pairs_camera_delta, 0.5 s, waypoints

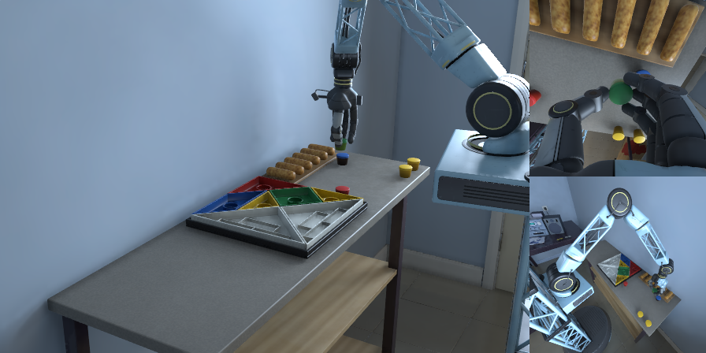R 253 -127 2328, 0 94 35, 35 -33 88, 37, tips 0 -26 175, 30 18 176, 0 34 179, -30 19 176. Camera 805, 0 -94 -35

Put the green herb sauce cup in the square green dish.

position x=-68 y=+45 z=-127 rotation rx=-0.4 ry=-1.7 rz=-0.7 grip=-15 thumb thumb_x=+0 thumb_y=+9 thumb_z=-2 index index_x=+0 index_y=+1 index_z=+1 middle middle_x=+0 middle_y=-19 middle_z=-5 ring ring_x=+0 ring_y=+1 ring_z=+0
